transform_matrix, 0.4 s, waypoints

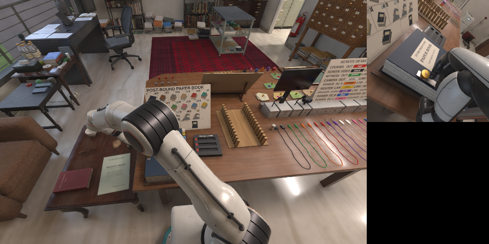R 507 339 84, 0 0 -100, 2 -100 0, 32, tips 23 31 156, 22 106 159, 9 62 105, -14 57 94, -30 55 85. Base. Camera 20 152 802, 68 -5 -73, -8 -100 0
matrix: 1.000 0.021 0.004 0.507 0.021 -1.000 0.003 0.339 0.004 -0.003 -1.000 0.084; gripper: 0.032; thumb: 0.023 0.031 0.156; index: 0.022 0.106 0.159; middle: 0.009 0.062 0.105; ring: -0.014 0.057 0.094; little: -0.030 0.055 0.085
base: 0.000 0.000 0.000

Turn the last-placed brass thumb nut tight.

matrix: 1.000 0.017 -0.001 0.536 0.017 -1.000 0.001 0.364 -0.001 -0.001 -1.000 0.082; gripper: 0.030; index: 0.022 0.103 0.158; ring: -0.014 0.058 0.094; little: -0.030 0.055 0.084
